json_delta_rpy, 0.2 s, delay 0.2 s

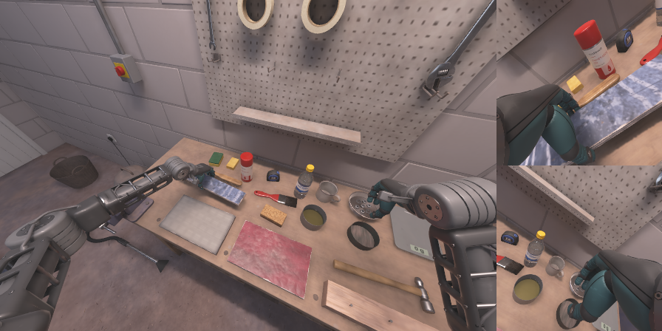R 595 -198 318, 0 0 -100, 100 0 0, 36, tips 15 21 124, 21 72 125, 4 72 125, -13 72 122. L 615 431 79, 1 0 -100, -100 10 -1, 67, tips 15 -6 124, 21 -87 126, 4 -88 125, -13 -87 122. Base. Head 24 47. Camera 233 33 745, 62 28 -73, 41 -91 0

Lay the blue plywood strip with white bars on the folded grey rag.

{"left": {"position": {"x": -3.0, "y": -18.6, "z": 33.7}, "grip": 0.54}}
